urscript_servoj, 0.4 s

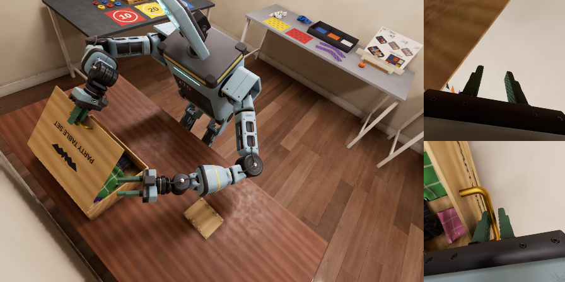R joints 119 22 -76 90 50 -86 -25, 667 -84 313, 72 -1 -69, 69 0 72, 16. L joints 78 48 -55 89 -14 7 -101, 696 210 239, 77 -63 8, 63 78 0, 41. Torso joints 404. Base. Camera 868 588 1005, -57 -29 -76, -63 75 19
servoj([2.0848, 0.3831, -1.3302, 1.5786, 0.8662, -1.5020, -0.4397]) # right
rq_move(217) # right
servoj([1.3550, 0.8398, -0.9542, 1.5611, -0.2406, 0.1161, -1.7622]) # left
rq_move(160) # left
set_torso([0.404])
set_base([0.000, 0.000, 0.0000])

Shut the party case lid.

servoj([2.0478, 0.4456, -1.3906, 1.7786, 0.7319, -1.5047, -0.2902]) # right
rq_move(218) # right
servoj([1.3023, 0.9216, -0.9350, 1.7190, -0.1752, -0.0448, -1.6906]) # left
